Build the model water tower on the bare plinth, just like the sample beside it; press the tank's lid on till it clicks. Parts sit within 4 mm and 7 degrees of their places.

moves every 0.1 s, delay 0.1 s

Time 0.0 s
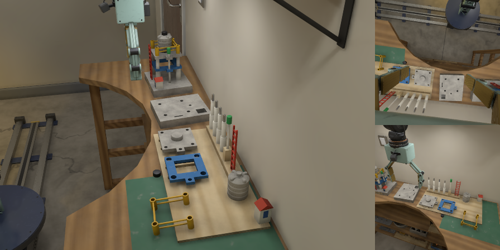C532 R455629543500600500481500598176e367467559

hold
R500503500
R500509500
R500515500
R500519500
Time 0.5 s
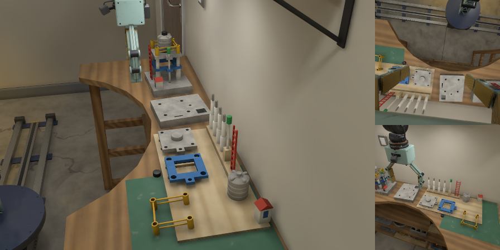C532 R455631543500600500481500598176e368468559

R500517500
R500512500
R499507500
R500504500
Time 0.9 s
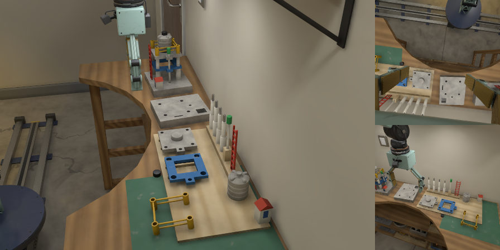C532 R455638543500600500481500598176e372471558

R501502500
R500501500
hold
hold
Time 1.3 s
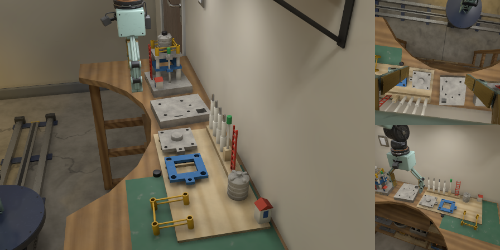C532 R455639543500600500481500598176e373471558

hold
R500499500
Re498501501
Re496504501
Re494506501
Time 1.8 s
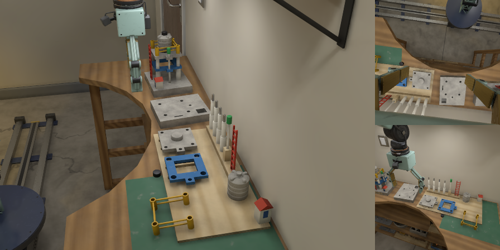C532 R455639543500600500481500598176e372471558

Re493507501
Re492508502
R500499500e491510502
Re490512502
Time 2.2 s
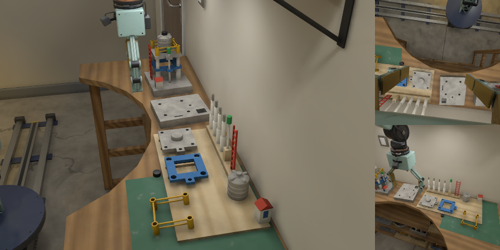C532 R455639543500600500481500598176e369474559

Re490513502
Re490513502
Re490513502
Re490514502
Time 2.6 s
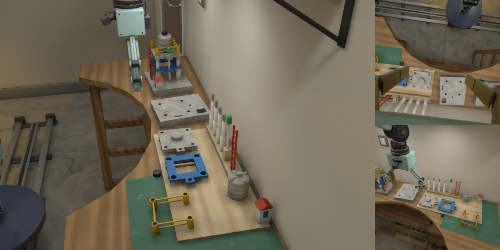C532 R455639543500600500481500598176e365480560

Re491515502
R500500500e491515502
Re492514502
Re493512501
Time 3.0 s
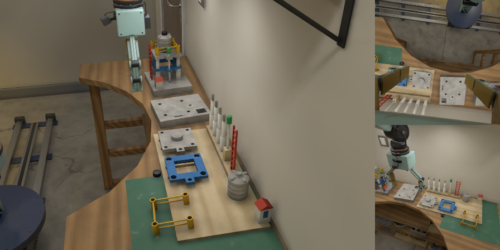C532 R455639543500600500481500598176e360486560

R500501500e495510501
Re496508501
hold
Re499504500
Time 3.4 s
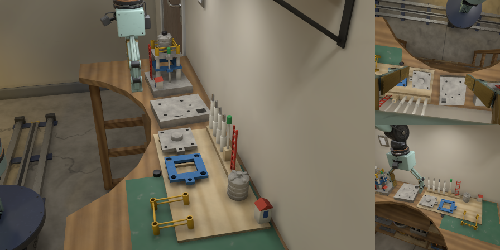C532 R455639543500600500481500598176e357490561

hold
hold
hold
hold
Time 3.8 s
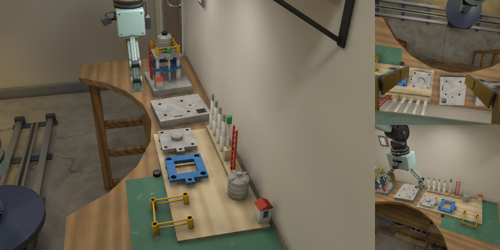C532 R455639543500600500481500598176e357491561

R504500495500504501500
R510499489500510502500
R518504481500518505500
R523509476500525507500
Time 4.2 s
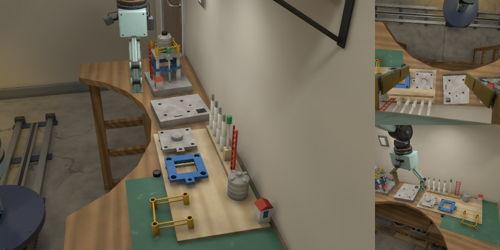C532 R457639541499600500488500599176e359493560

R528515472501530508500
R528517470501532508460
R529518468502533507460
R529518467503533506460
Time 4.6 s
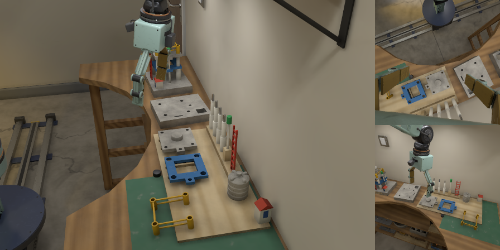C532 R470644528486599506537500593176e376506551

R530518464504533505460
R531518461504533505460
R531517456504533503460
R531516453505533502460
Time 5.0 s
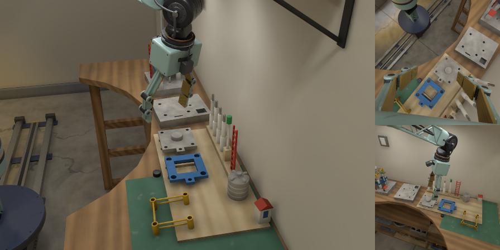C532 R483651511483597519578501563126e392525535

R531515449505533500460
R533515445504533499460
R532512442504534499460
R533512442505534498500
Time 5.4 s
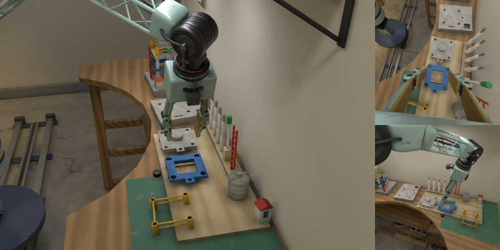C532 R497657489492594532598502518068e400546516

R533511444506534497500
R533510447507534496500
R533509451508533495500
R532507454509533493500
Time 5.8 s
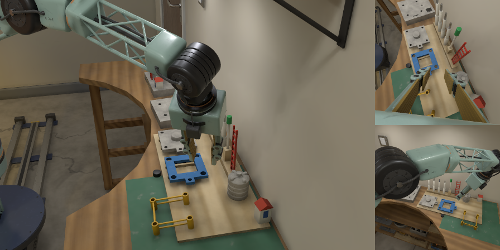C532 R511661466511591540595503468050e403567497

R532506458509534491500
R531504460509534489500
R531504462508533488500
R531504464506532487500
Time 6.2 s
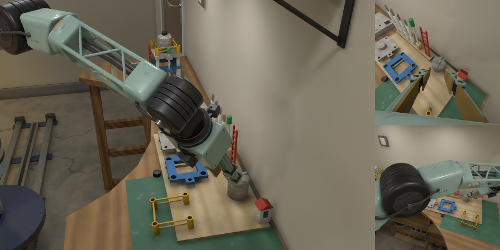C532 R524664448539583541569503428050e399575485

R527504469504529488500
R522504475502524490500
R517504483500517492500
R512505490499511495500
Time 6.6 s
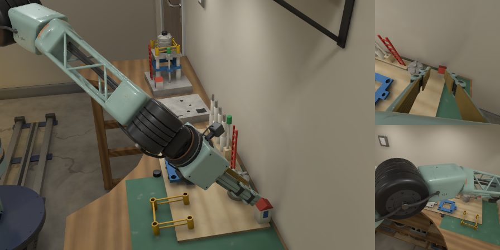C532 R535666436563573528538502408050e394569483

R507503496499506497500
R505502499
R503502501
hold
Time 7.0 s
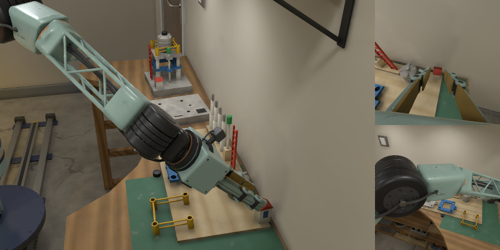C532 R538668435567571523532501405050e394568484

hold
hold
R506506501
R512511503
